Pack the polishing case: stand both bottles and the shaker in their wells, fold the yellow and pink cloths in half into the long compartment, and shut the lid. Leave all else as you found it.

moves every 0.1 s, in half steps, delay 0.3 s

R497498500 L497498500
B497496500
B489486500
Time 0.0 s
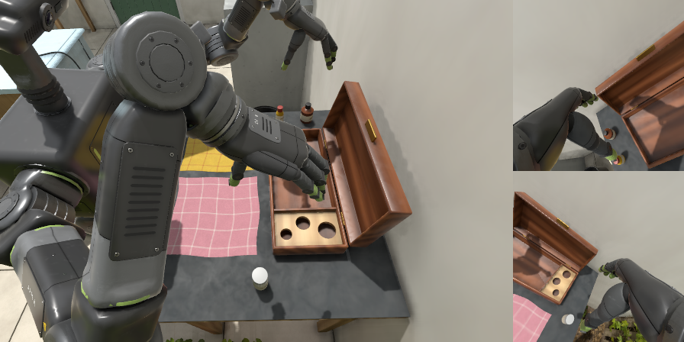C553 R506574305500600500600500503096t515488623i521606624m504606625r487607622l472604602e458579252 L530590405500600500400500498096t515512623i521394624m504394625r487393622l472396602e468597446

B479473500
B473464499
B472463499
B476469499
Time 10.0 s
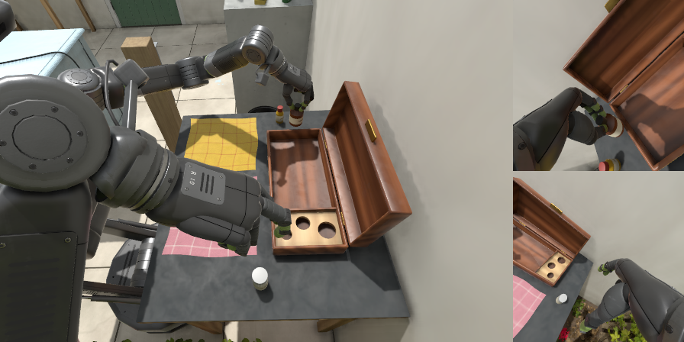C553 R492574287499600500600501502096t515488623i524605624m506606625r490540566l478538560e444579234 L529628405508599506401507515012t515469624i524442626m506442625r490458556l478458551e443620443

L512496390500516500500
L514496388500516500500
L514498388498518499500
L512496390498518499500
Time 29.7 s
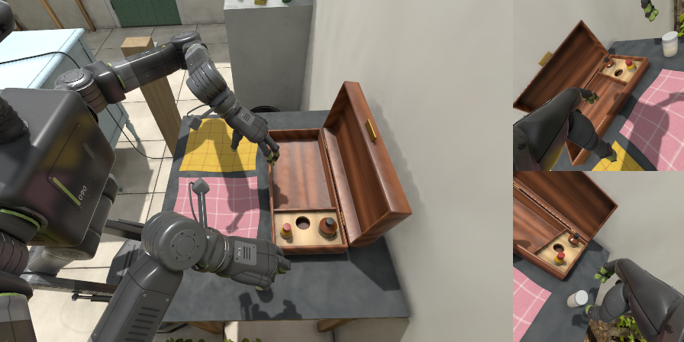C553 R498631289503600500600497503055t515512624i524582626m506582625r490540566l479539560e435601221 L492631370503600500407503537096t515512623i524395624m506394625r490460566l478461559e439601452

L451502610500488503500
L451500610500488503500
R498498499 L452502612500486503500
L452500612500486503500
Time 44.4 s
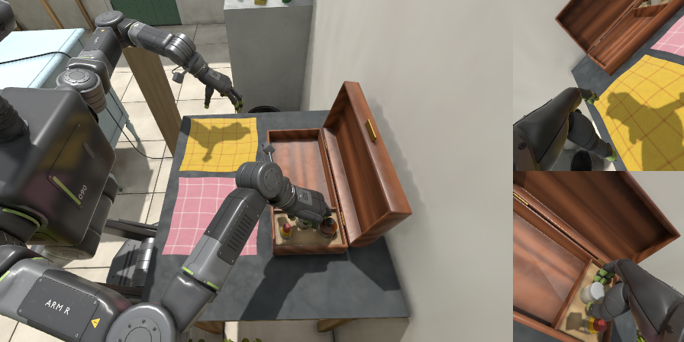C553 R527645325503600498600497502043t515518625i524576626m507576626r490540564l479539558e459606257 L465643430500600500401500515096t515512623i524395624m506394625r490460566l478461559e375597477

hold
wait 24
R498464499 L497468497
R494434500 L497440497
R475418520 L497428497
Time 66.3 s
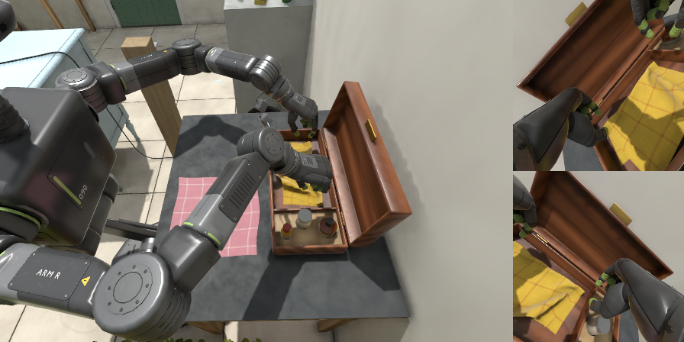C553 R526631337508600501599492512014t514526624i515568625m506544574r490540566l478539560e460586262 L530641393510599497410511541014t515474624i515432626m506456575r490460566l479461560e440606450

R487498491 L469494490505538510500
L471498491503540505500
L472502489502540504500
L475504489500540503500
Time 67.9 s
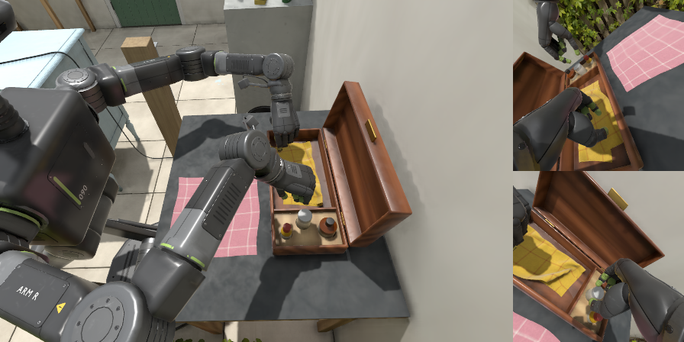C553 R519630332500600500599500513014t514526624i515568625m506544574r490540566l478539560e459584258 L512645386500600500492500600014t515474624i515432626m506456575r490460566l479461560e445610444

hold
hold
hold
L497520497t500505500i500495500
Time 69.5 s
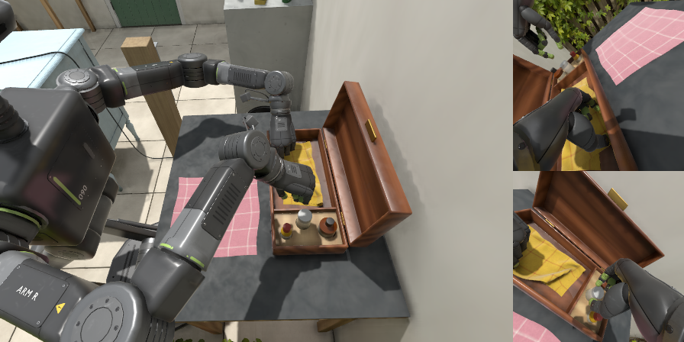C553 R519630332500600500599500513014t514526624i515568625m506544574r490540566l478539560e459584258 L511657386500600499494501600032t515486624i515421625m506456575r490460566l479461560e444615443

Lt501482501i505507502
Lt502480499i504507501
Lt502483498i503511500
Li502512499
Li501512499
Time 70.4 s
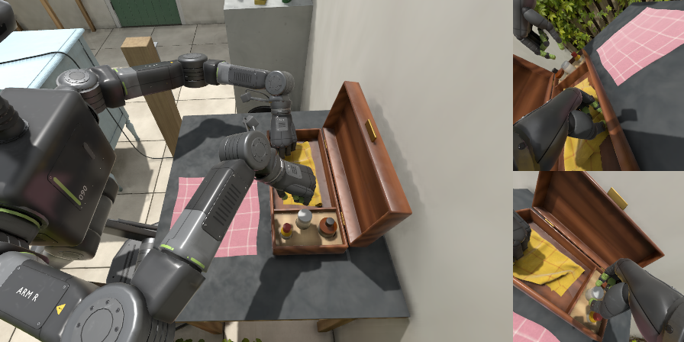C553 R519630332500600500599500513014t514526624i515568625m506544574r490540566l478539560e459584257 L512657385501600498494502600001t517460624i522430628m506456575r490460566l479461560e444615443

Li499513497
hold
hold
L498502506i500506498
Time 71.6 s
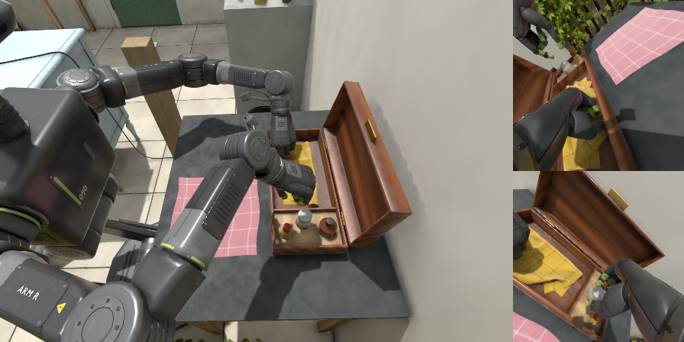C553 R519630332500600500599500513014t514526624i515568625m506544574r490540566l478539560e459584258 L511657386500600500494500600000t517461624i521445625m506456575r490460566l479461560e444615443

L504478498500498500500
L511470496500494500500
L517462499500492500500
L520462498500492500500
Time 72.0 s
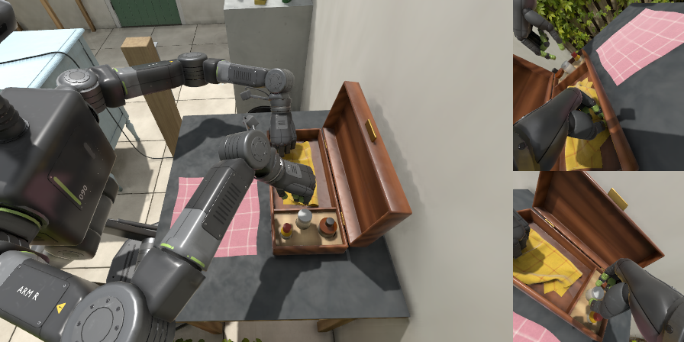C553 R519630332500600500599500513014t514526624i515568625m506544574r490540566l478539560e459584257 L512655386500600500494501600000t517461624i521445625m506456575r490460566l479461560e444614443

L517468499500492500500
L510480498
hold
L498496499
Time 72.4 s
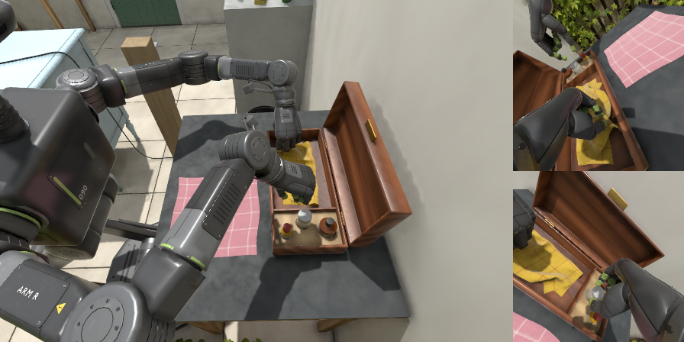C553 R519630332500600500599500513014t514526624i515568625m506544574r490540566l478539560e459584257 L516648386500600499488501599000t517461624i521445625m506456575r490460566l479461560e446611441

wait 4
L497498500
hold
hold
hold
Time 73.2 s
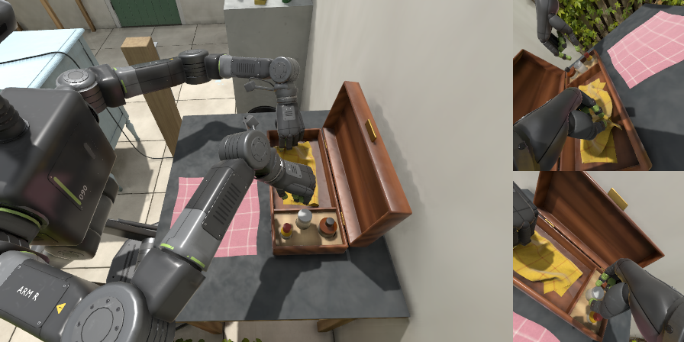C553 R519630332500600500599500513014t514526624i515568625m506544574r490540566l478539560e459584257 L516647386500600499487501599000t517461624i521445625m506456575r490460566l479461560e447610441

hold
L516482500500494500500
L533464502500488500500
L547454503501486498500
L550458503501484498500
L556468505501482498500
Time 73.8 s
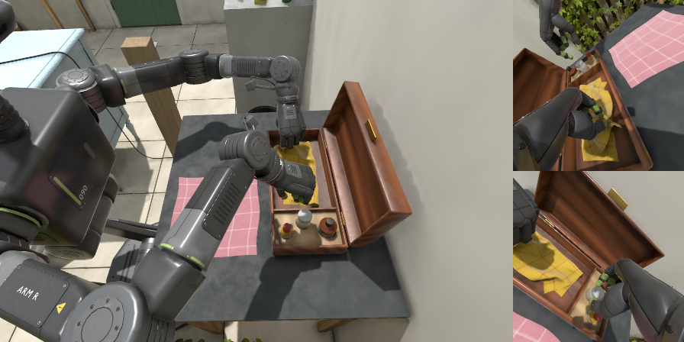C553 R519630332500600500599500513014t514526624i515568625m506544574r490540566l478539560e459584257 L519644387500600499484501599000t517461624i521445625m506456575r490460566l479461560e448609439

L557480507500484500500
L545496509500490500500
L522514511501498498500
L492524512501508498500
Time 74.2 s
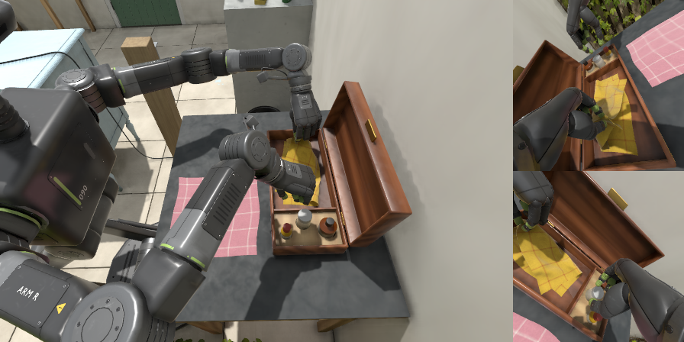C553 R519630332500600500599500513014t514526624i515568625m506544574r490540566l478539560e459584257 L531638388500600499473501596000t517461624i521445625m506456575r490460566l479461560e454603430

L468532512501516498500
L461536512500520500500e485522527
L467540508500520500500e487520518
L476542503500518500500
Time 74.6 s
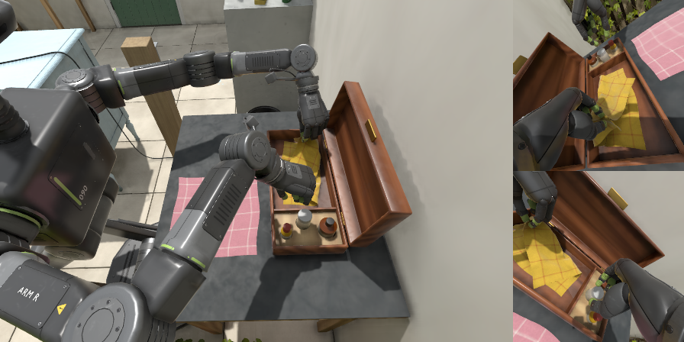C553 R519630332500600500599500513014t514526624i515568625m506544574r490540566l478539560e459584257 L531643390500600500477500597000t517461624i521445625m506456575r490460566l479461560e454605429

L482546503500514500500
L489542501500512500500
L492538501500512500500
L493522499
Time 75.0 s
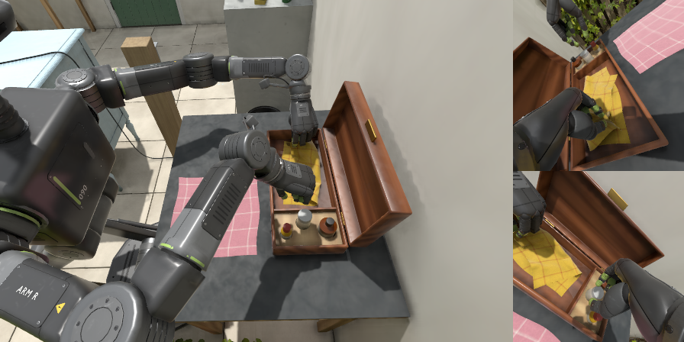C553 R519630332500600500599500513014t514526624i515568625m506544574r490540566l478539560e458584257 L526651392500600500489500599000t517461624i521445625m506456575r490460566l479461560e452609432

hold
hold
hold
hold
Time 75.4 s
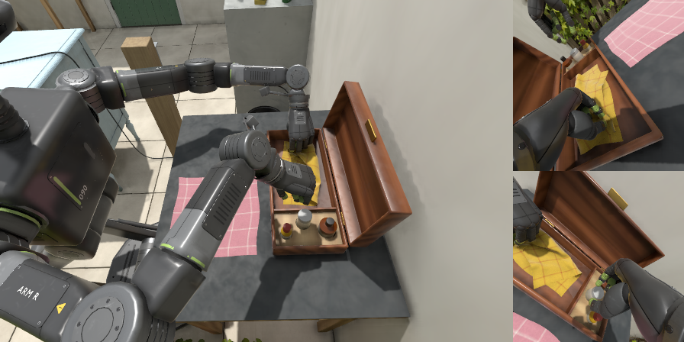C553 R519630332500600500599500513014t514526624i515568625m506544574r490540566l478539560e458584257 L525657392500600500494500600000t517461624i521446625m506456575r490460566l479461560e452612431

Lt498505500i497498500
Lt497512500i493489500
Lt497519500i491481500
Lt499512500i495486500
Lt500505500i499494500
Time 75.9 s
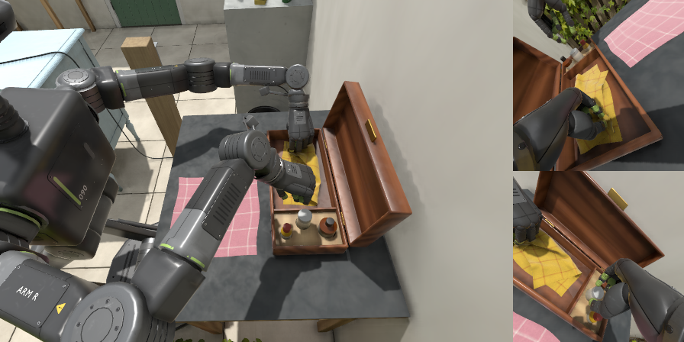C553 R519630332500600500599500513014t514526624i515568625m506544574r490540566l478539560e458584257 L525657392500600500494500600000t516463624i520445625m506456575r490460566l479461560e452612431

L498498499
hold
hold
hold
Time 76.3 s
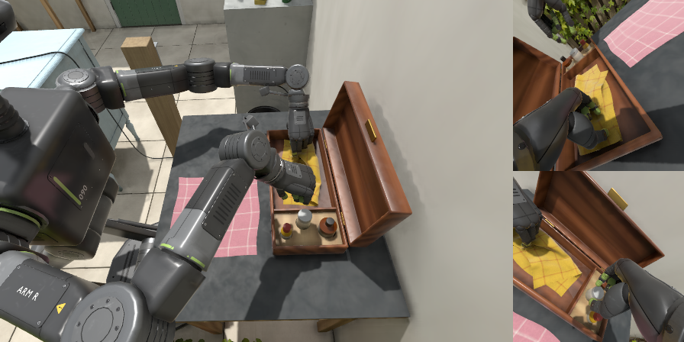C553 R519630332500600500599500513014t514526624i515568625m506544574r490540566l478539560e458584257 L525657392500600500494500600018t515476624i515430625m506456575r490460566l479461560e452612431

R471498488t501496500i500503500 L497474497
R443500478t501491500i500509500 L494454492
R415500467t500486500i500514500 L485446474
R402500461500502500500t500483500i500517500 L475464452
R395502460t500485500i500515500 L469478434e499498504
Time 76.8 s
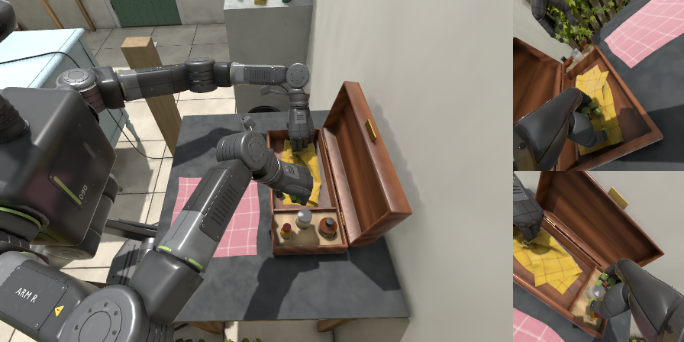C553 R512630330500600500599500513022t515521624i515573625m506544574r490540566l478539560e457584254 L525652391500600500494500600017t515476624i515430625m506456575r490460566l479461560e452610431

R396502459i500509500 L467492427e499502502
R395502460 L466498426e501504498
R395502460502502501500 L466500426
R396504462 L467500430
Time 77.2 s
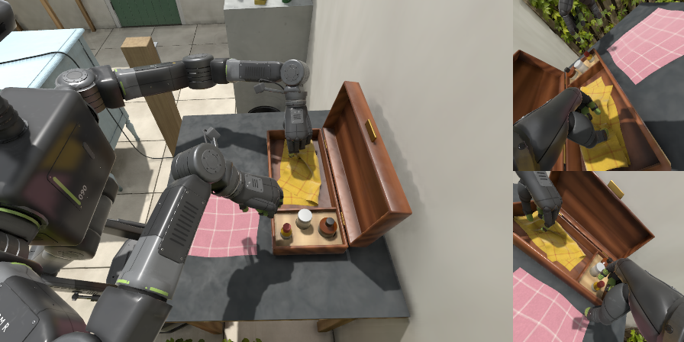C553 R495631323501600500599499512046t515505624i515589626m506544574r490540566l478539560e451583242 L520648381500600500494500600017t515476624i515430625m506456575r490460566l479461560e451610433

R401508463499502502500 L472502434
R415526470 L476508442
R436544477e484514479 L479510453
R464554487 L490508475
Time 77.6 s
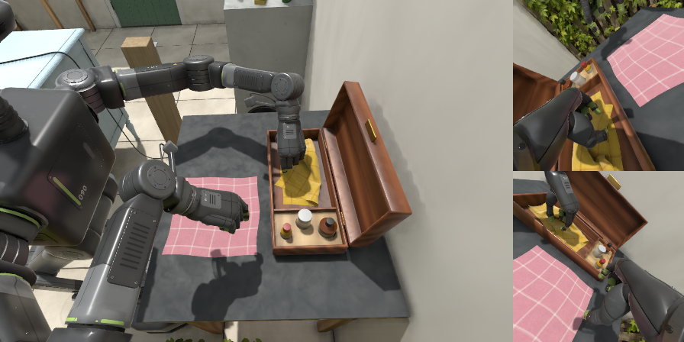C553 R475632315501600501599499511048t515503624i515590626m506544574r490540566l478539560e444583232 L515649367500600500494500600017t515476624i515430625m506456575r490460566l479461560e452611432

R483550496
R494532500
hold
L497496500
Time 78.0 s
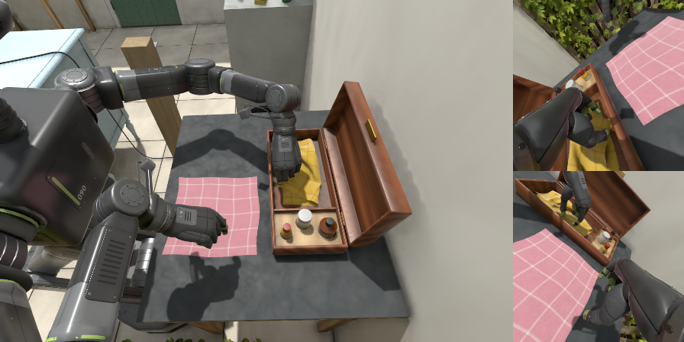C553 R466642311501600500599499511048t515503624i515590626m506544574r490540566l478539560e443587229 L512650360500600500494500600017t515476624i515430625m506456575r490460566l479461560e453612430

R497498500
hold
L499506502t500495500i500504500
L499522502
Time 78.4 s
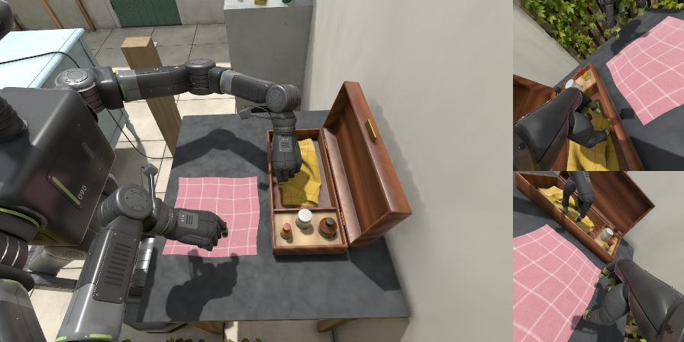C553 R466643311500600500599500511048t515503624i515590626m506544574r490540566l478539560e443588229 L512650360500600500494500600017t515476624i515430625m506456575r490460566l479461560e453612430

L497530500t500495500i500504500
L497526500t500495500i500504500
L497516500t500496500i500504500
L499514502t500496500i500504500
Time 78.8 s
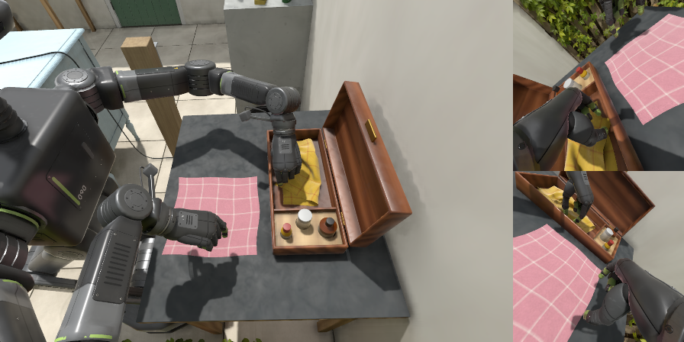C553 R466643311500600500599500511048t515503624i515590626m506544574r490540566l478539560e443588229 L512654360500600500494500600011t515471624i515434625m506457575r490460566l479461560e452614430

L497512500t500496500i500505500
Lt500496500i501505500
Lt500495500i501505500
Lt500494500i501506500
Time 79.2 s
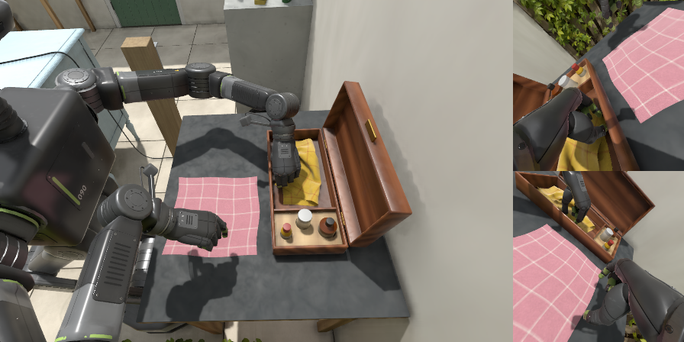C553 R466643311500600500599500511048t515503624i515590626m506544574r490540566l478539560e443588229 L512657360500600500494500600004t515467625i515439626m506457575r490460566l479461560e452616430

Lt500493499i500505500
Lt500492499i500505500
Lt500491499i500506500
L498502490i501506499
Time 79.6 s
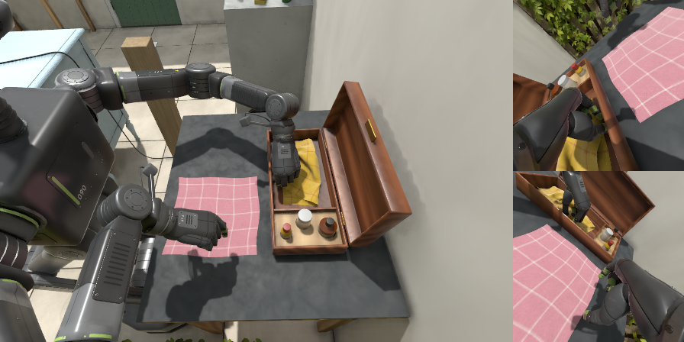C553 R466643311500600500599500511048t515503624i515590626m506544574r490540566l478539560e443588229 L512657360500600500494500600000t515465625i516444626m506457575r490460566l479461560e452616430

L498504477t500490499i501506499
L499504465t501490499i501504499
L497504461t501487496i501508497m500500499
L497504461t503470488i504522489m500500497r500500497l500500498
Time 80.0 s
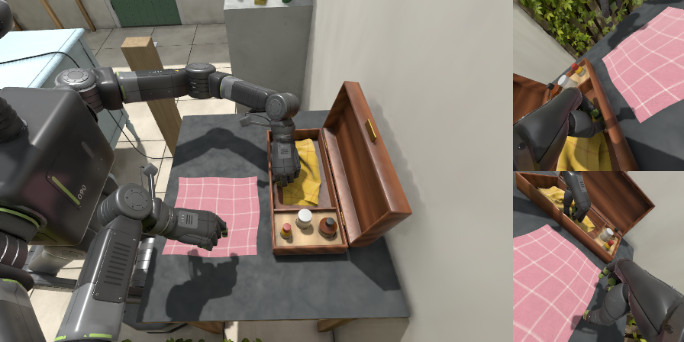C553 R466643311500600500599500511048t515503624i515590626m506544574r490540566l478539560e443588229 L512657358500600500494500600000t514464627i517451625m506457575r490460566l479461560e452616429

L497504461t505458479i507533479e511496478
L498504462t507456477i508535477m500500497r500500497l501500497
L500502463m500500497r500500497l501499497
L499488473t510459478m500500497r500500497
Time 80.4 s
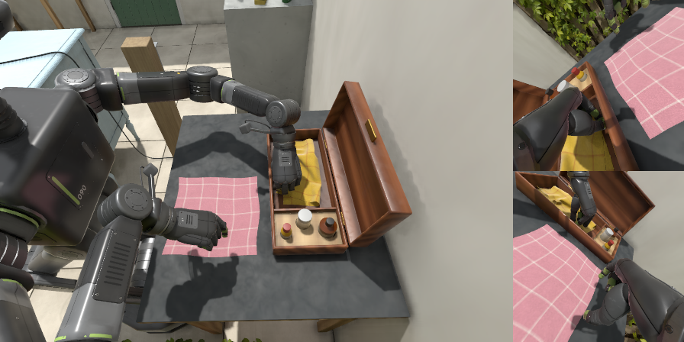C553 R466643311500600500599500511048t515503624i515590626m506544574r490540566l478539560e443588229 L512657352500600500494500600000t512460626i517453624m506456572r490460564l479461558e454616424

L498462490500498500500t511471483i505521484m500500497r500500497l500500498
L491436511498490499500t511473485m500500497r500500497l500500498
L481422523498478499500m500500497l500500498
L475422529500470500500i504519485m500500497r500499497l500499498
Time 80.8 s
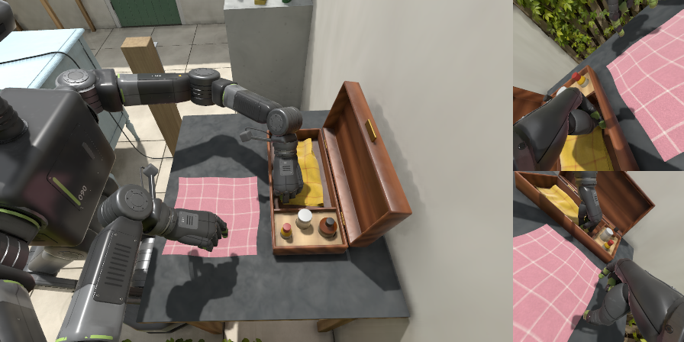C553 R466643311500600500599500511048t515503624i515590626m506544574r490540566l478539560e443588229 L513653347500600500493500600000t508446620i520465619m506454570r490460560l479460555e456614421

L476434525500472500500t507511504i497484507r499499499
L486458517500482500500m500503500r499499502l500500502
L494480508t511477486i504518488
L499494502t507507503i498490504m500502503r500500504l500501504
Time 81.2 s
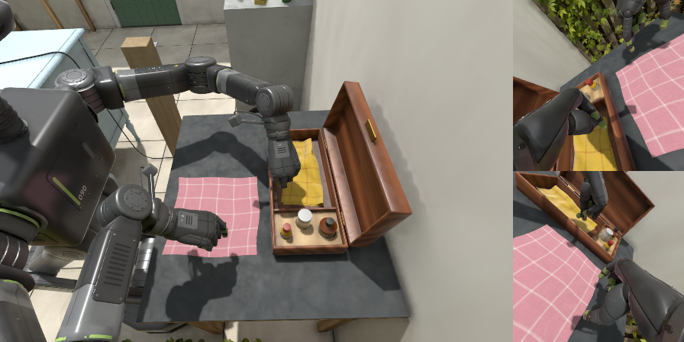C553 R466643311500600500599500511048t515503624i515590626m506544574r490540566l478539560e443588229 L508640352501600500475500597000t508449621i519460621m506453568r490459558l479459553e453608430

Lm500501504r500500504l501501503
Lm500501504r500500504l501501503
Lm500500504r500500503l500501502
Lt512470483i506525483m500500499r500500499l500500499
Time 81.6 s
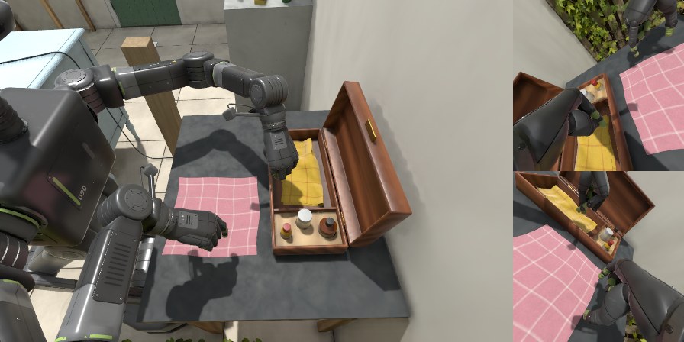C553 R466643311500600500599500511048t515503624i515590626m506544574r490540566l478539560e443588229 L508639352500600500474500596000t508451621i518459622m506456571r490459563l479460557e453607431

Lm501500497r500500497l501500497
Lt507507503i498489504
Ll500499499
Lm500501500r500500501l500500502
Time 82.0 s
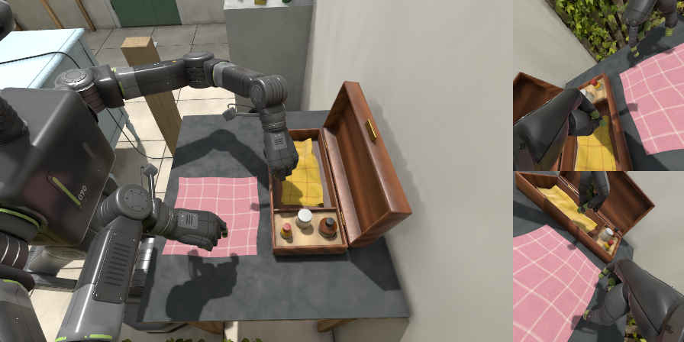C553 R466643311500600500599500511048t515503624i515590626m506544574r490540566l478539560e443588229 L508639352500600500474500597000t508446619i520466619m506455571r490459562l479461556e453607431

L497494500500498500500t511472484i505523484l500500501
L493472502500496500500t509485493i502510494l500500501e499482504
L489448504500492500500t506518504i498479506m500500502r500500502l500500502e498466509
L474450506500482500500t503541506i495450508m500501504
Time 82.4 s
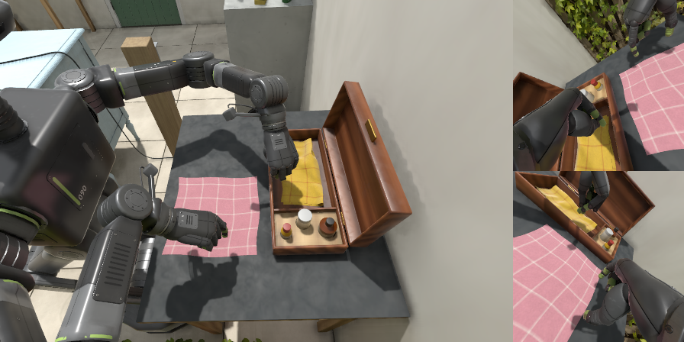C553 R466643311500600500599500511048t515503624i515590626m506544574r490540566l478539560e443588229 L508638352500600500473500596000t508447620i519464619m506456571r490460563l479461557e453607431

L459472508500470500500t502547505i496452507r500500502
L451490511500462500500t504537503r500500502l500500501
L451498511500460500500t504518499i499484498
L451500511500462500500t504507499
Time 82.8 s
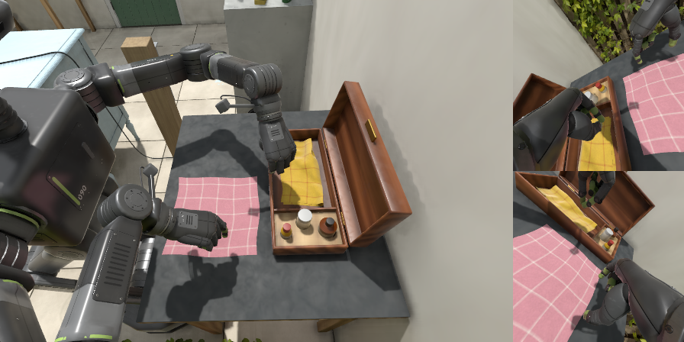C553 R466643311500600500599500511048t515503624i515590626m506544574r490540566l478539560e443588229 L504631353500600500462500593022t511478626i516425627m506456574r490460565l478461559e451602435

L451500511500462500500
L450500513500460500500i500499500
L451500511499460502500
L451500511499462502500
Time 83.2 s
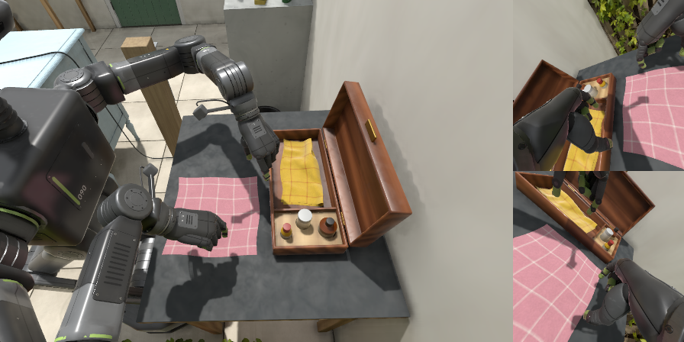C553 R466643311500600500599500511048t515503624i515590626m506544574r490540566l478539560e443588229 L495631355501600500439500580048t515496625i515410625m506456574r490460566l478461559e446600443

L451500511500462500500
L451502511500462500500e494484508
L450500510502462501500
L450500510502462501500
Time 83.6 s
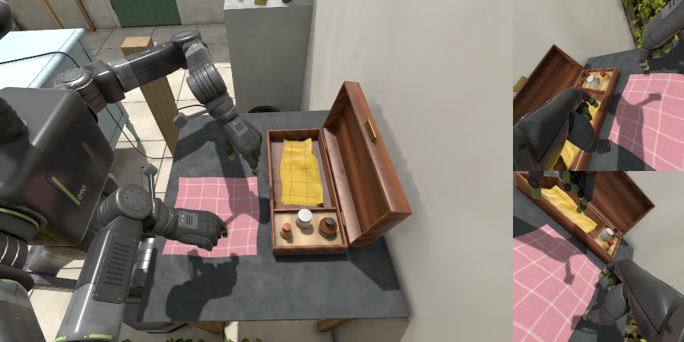C553 R466643311500600500599500511048t515503624i515590626m506544574r490540566l478539560e443588229 L484631357501600500418501558048t515497624i515410626m506456574r490460566l478461559e443599446

L451500508502462501500
L453502509500460500500
L453504509500462500500
L455520509500466500500
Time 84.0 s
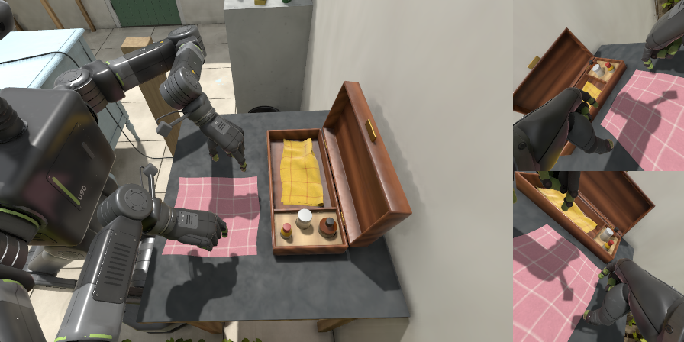C553 R466643311500600500599500511048t515503624i515590626m506544574r490540566l478539560e443588229 L476632359500600500407500537048t515497624i515410626m506456574r490460566l478461559e443596446

L464540509500472500500
L476554506502482501500
L487554502502492501500e505524494
L494534500
